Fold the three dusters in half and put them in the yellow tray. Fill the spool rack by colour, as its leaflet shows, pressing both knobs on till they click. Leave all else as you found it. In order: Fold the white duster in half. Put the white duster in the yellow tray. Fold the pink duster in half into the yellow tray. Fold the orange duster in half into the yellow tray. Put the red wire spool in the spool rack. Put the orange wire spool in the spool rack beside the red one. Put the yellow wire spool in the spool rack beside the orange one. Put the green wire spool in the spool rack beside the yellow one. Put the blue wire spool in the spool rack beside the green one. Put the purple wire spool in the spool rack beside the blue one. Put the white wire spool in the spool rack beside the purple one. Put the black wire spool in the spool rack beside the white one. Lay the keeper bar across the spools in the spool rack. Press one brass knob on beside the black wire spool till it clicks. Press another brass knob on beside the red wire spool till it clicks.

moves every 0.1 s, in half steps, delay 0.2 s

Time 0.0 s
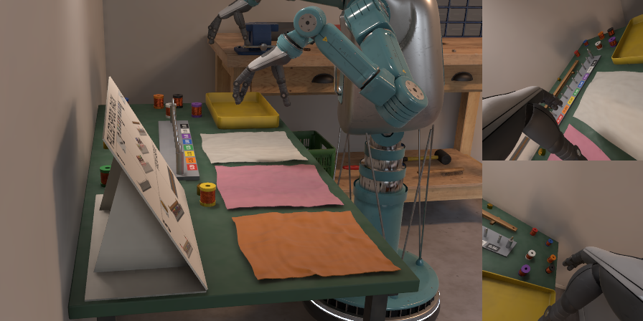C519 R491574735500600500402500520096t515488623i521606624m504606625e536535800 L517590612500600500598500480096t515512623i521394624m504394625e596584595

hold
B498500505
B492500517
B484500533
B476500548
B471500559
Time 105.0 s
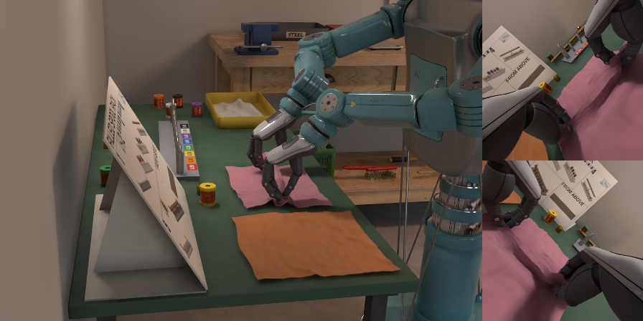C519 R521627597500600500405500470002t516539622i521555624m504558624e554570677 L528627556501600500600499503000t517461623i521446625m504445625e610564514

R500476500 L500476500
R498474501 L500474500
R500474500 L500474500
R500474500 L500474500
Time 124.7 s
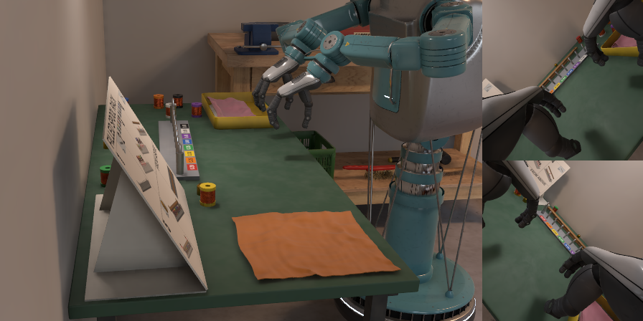C519 R527608667500600500406500466057t515511625i521583625m504583626e542571748 L535608627500600500600500506058t515490624i521417625m504417625e610552574

B506536500
B506542501
B507548501
B508554500
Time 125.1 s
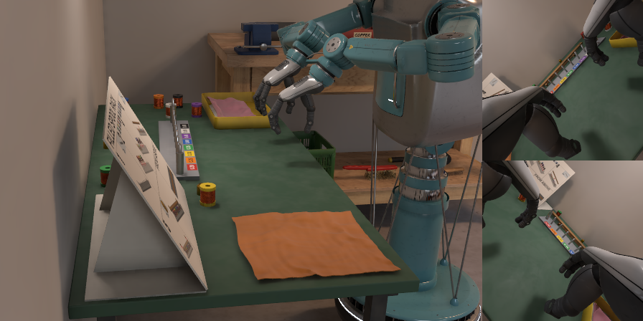C519 R527608654500600500406500466057t515511625i521583625m504583626e542571735 L536608614500600500600500506058t515490624i521417625m504417625e611552561

B509558500
B509562501
B509565501
B510567500
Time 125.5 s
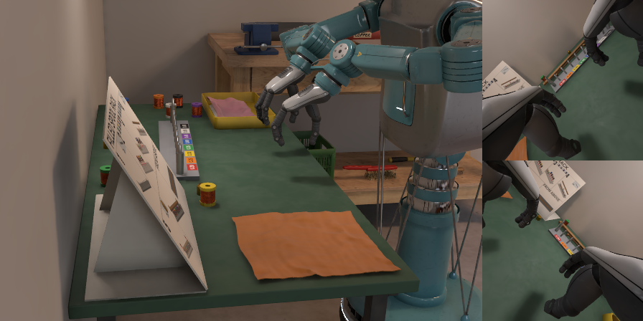C519 R529608631500600500406500466057t515511625i521583625m504583626e544571712 L537608590500600500600500506058t515490624i521417625m504417625e612552538

B511568500
B510569501
B510570501
B510569500
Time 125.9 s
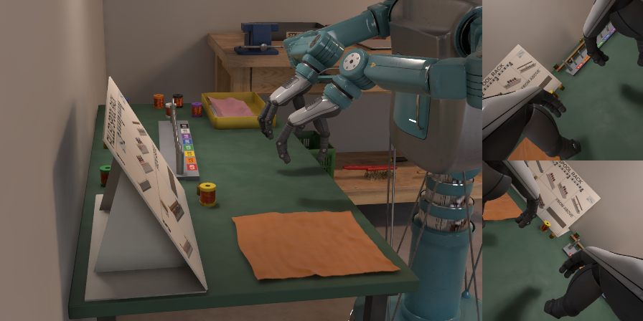C519 R530608601500600500406500466057t515511625i521583625m504583626e545571682 L539608560500600500600500506058t515490624i521417625m504417625e614552508

B510566500
B510563501
B509560501
B508557500
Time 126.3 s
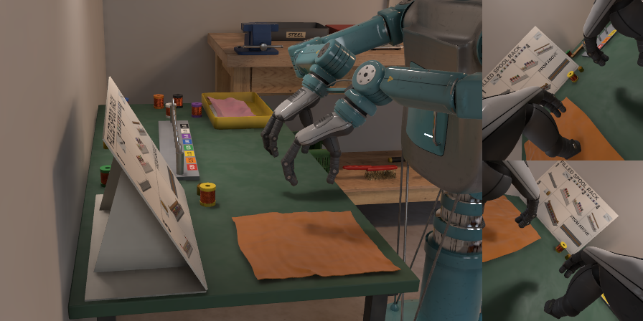C519 R532608569500600500406500466057t515511625i521583625m504583626e547571651 L541608529500600500600500507058t515490624i521417625m504417625e616552477

B507552500
B507546500
B506540500
B505533501
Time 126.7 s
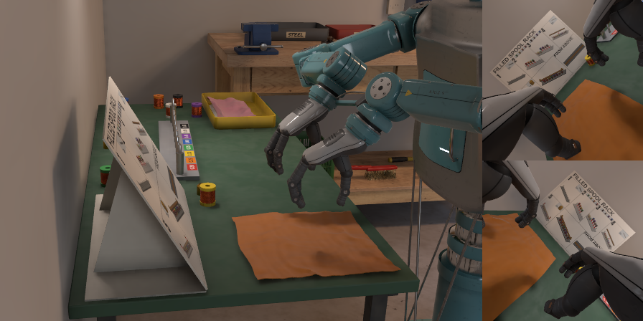C519 R534608544500600500406500466057t515511625i521583625m504583626e548571625 L543608503500600500600500507058t515490624i521417625m504417625e618552452

B504526501
R501500502 B503519500
B502512500
hold
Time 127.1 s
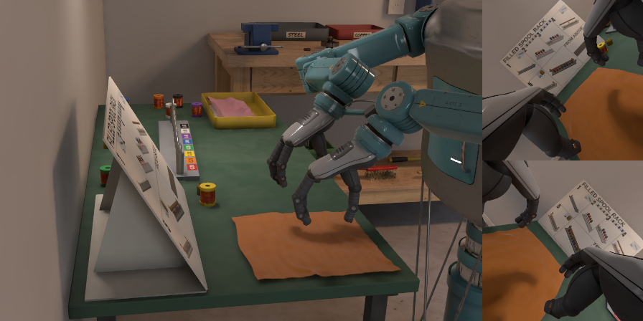C519 R535608528500600500406500465057t515511625i521583625m504583626e549571609 L544608488500600500600500507058t515490624i521417625m504417625e619552436

hold
hold
R500508500 L500506500
R500516500 L499516498
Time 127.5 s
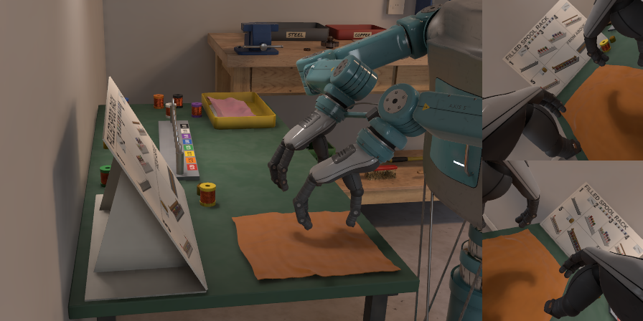C519 R535608525500600500406500465057t515511625i521583625m504583626e549571606 L544608485500600500600500507058t515490624i521417625m504417625e619552433

R497524502 L497524502
R497530502 L496530505
R498538504500502500500 L497536502500502500500
R498542504 L497542502
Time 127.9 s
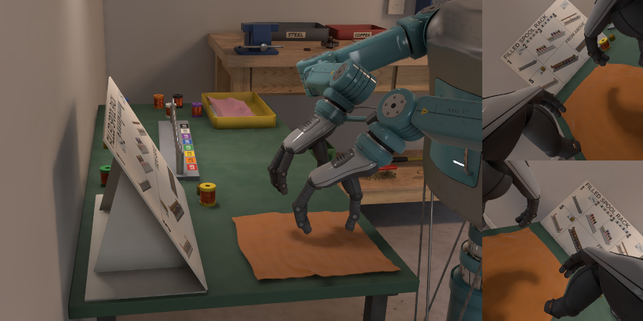C519 R535611525500600500406500465057t515511625i521583625m504583626e550572607 L544611485500600500600500507058t515490624i521417625m504417625e618553433

R497544502 L497542502
R498544501 L497542502
R498538501 L498536501
R501530502 L500530500
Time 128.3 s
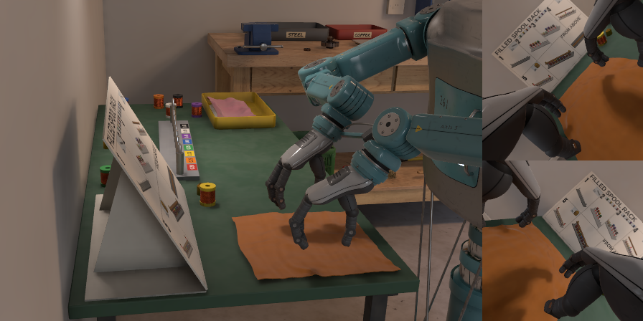C519 R534619526500600500406500466057t515511625i521583625m504583626e551576608 L543619485500600500600500506058t515490624i521417625m504417625e617557434

R500522500 L500524500
R500516500e500502500 L500516500
R500510500e498498501 L500510500
hold
